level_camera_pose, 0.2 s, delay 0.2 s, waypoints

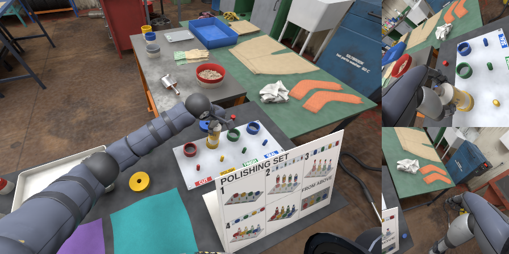R 532 241 219, 0 100 0, 53 0 85, 96, tips 15 -12 123, 21 106 124, 4 106 125, -13 107 122, -28 104 102. L 97 526 412, 1 100 0, -63 0 -78, 38, tips 16 -19 124, 24 -72 125, 7 -72 125, -10 -43 56, -22 -42 51. Base. Head -6 51. Camera 1503, 0 78 62, 100 0 0
R633560305500600500553500585096t500500500i500500500m500500500r500500500l500500500 L524631353501600500437500422038t500500500i500500500m500500500r500500500l500500500 B500500500 E500500

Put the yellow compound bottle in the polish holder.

L524634353500600500438499421023t501479495i499511498m500510497r501501501l501500500 B500500499
